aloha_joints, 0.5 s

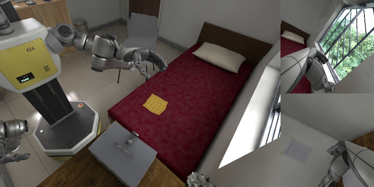R joints 17 13 -15 135 -26 -61 129, 613 -228 265, 84 51 17, 53 -85 -7, 104, tips 9 -10 133, 25 112 135, 7 113 135, -11 113 131. L joints 50 46 -28 128 -3 -113 139, 666 310 346, 94 -13 -31, -13 -99 0, 74, tips 12 -7 134, 25 -98 135, 6 -98 135, -11 -98 131. Torso joints 554. Camera 895 -61 698, -41 51 -75, 74 67 5
[0.878, 0.802, -0.487, 2.232, -0.053, -1.980, 2.420, 0.72, 0.012, -0.007, 0.134, 0.025, -0.098, 0.135, 0.006, -0.098, 0.135, -0.011, -0.098, 0.131, 0.293, 0.230, -0.254, 2.353, -0.451, -1.063, 2.244, 1.00, 0.009, -0.010, 0.133, 0.025, 0.112, 0.135, 0.007, 0.113, 0.135, -0.011, 0.113, 0.131, 0.554]

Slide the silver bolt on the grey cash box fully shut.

[1.148, 1.005, -0.880, 2.205, 0.455, -2.025, 2.873, 0.74, 0.011, -0.004, 0.134, 0.025, -0.097, 0.136, 0.006, -0.098, 0.135, -0.011, -0.098, 0.131, 0.275, 0.227, -0.254, 2.344, -0.458, -1.038, 2.250, 1.00, 0.009, -0.010, 0.133, 0.025, 0.112, 0.135, 0.007, 0.113, 0.135, -0.011, 0.113, 0.131, 0.560]
